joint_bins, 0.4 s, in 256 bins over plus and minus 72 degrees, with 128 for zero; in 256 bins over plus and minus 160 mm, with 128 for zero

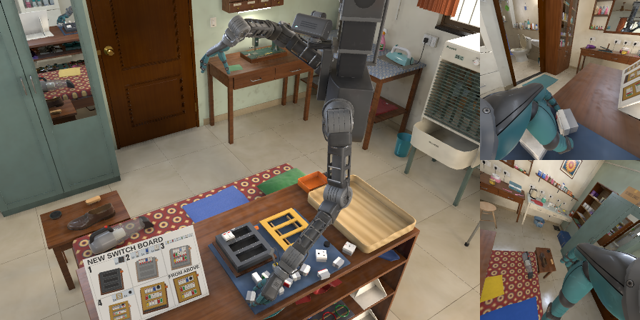R joints 123 8 -90 68 -94 88 -120, 586 39 688, 0 0 -100, 100 0 0, 96, tips 15 -12 123, 21 106 124, 4 106 125, -13 107 122. L joints -10 9 55 75 30 -28 31, 311 708 26, 61 -3 -79, -5 -100 0, 39, tips 15 -9 125, 15 -84 125, 6 -43 74, -10 -41 66. Torso joints 540. Base. Camera 225 1666 1380, 12 -81 -58, -99 -15 0

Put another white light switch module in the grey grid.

128 128 128 128 128 128 128 255 128 128 128 128 128 128 128 128 128 128 128 128 128 128 128 127 129 129 128 63 127 119 128 128 137 128 128 128 128 128 128 128 128 128 128 128
